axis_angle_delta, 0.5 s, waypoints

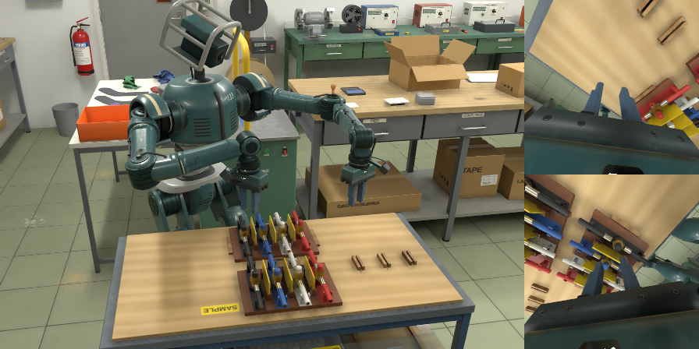R 442 -110 153, 1 0 -100, -97 -25 -1, 30. L 598 196 137, 1 -2 -100, -1 -100 2, 30. Base. Camera 1490 -917 903, -70 57 -44, 63 77 0

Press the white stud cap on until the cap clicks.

right position: -5.9 -11.8 -1.2; rotation: -0.06 1.00 -0.01 0.5
left position: 0.0 0.0 0.0
